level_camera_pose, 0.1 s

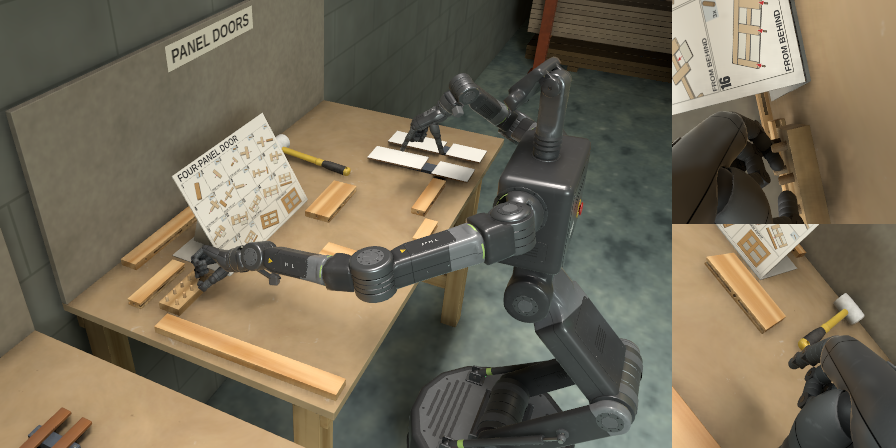R 274 949 1788, 0 100 0, -99 0 11, 72, tips 15 -12 123, 15 105 124, 6 44 74, -10 40 66, -22 39 60. L -346 1073 1293, -77 58 -26, 33 1 -95, 10, tips 17 -29 106, 18 -65 107, 6 -43 74, -10 -40 66, -21 -39 60. Base. Camera 1100, 1 57 82, 100 -1 0
R568737697500600500401500511072t500500500i500500500m500500500r500500500l500500500 L413768573423558474533501405010t500500500i500500500m500500500r500500500l500500500 B500500500

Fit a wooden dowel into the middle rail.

R568737697500600500401500511071i500500501 L413768573423558474533500405010
